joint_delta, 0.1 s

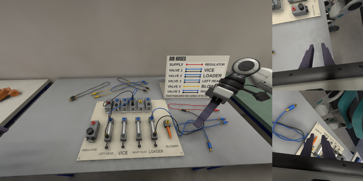R joints 60 68 -56 103 117 -102 4, 333 -271 141, -39 44 -81, -44 68 58, 27. L joints 95 105 -80 108 114 -104 98, 273 463 198, -2 -34 -94, -100 0 2, 27. Torso joints 342. Base. Head -1 44. Camera 153 -1 515, 72 -1 -69, -1 -100 0

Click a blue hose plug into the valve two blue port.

R530478457420478422607500 L500500499500500501500500
